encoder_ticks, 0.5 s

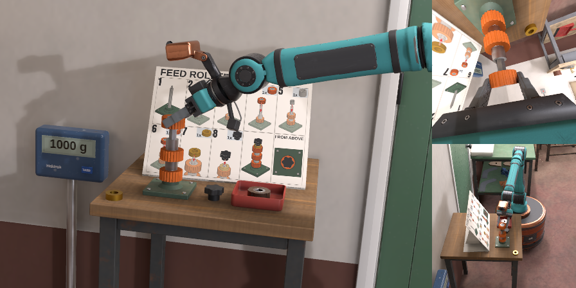R joints -12 9 95 -1 21 2, 904 183 177, 79 17 -58, -20 98 0, 55. Base. Camera -6 1515 528, 49 -83 -24, -85 -52 6
1907,2149,3132,2034,2292,2066,55,0,0,2048

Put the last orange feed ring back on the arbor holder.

1922,2150,3126,2179,2298,1893,45,0,0,2048
